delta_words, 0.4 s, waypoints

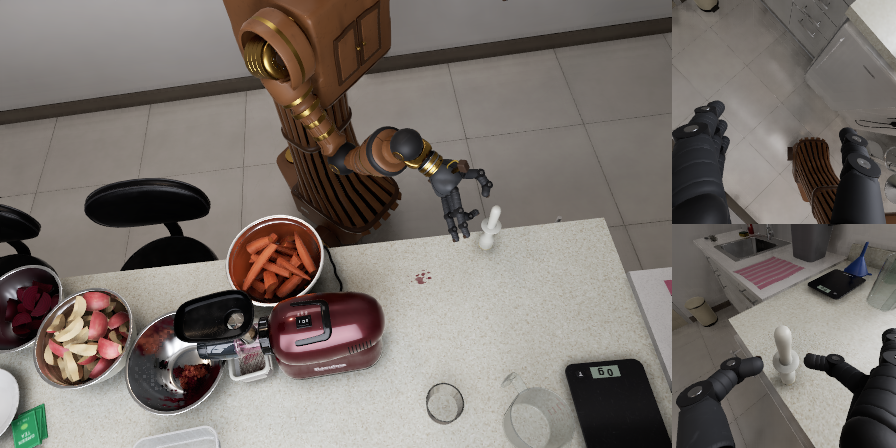R 225 1022 595, 74 48 -47, -53 0 -85, 41, tips 0 -31 129, 23 102 129, 0 28 131, -23 102 129. L 392 876 1196, 28 90 -33, -69 -5 -72, 126, tips 0 76 145, 23 -74 147, 0 -74 147, -23 -74 147. Camera 1200, -11 87 48, 99 12 0

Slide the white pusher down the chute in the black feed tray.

R right 7 down 9 near 5 tipaway 0 open 1t500500500i500500500m500500501r500500500 L right 0
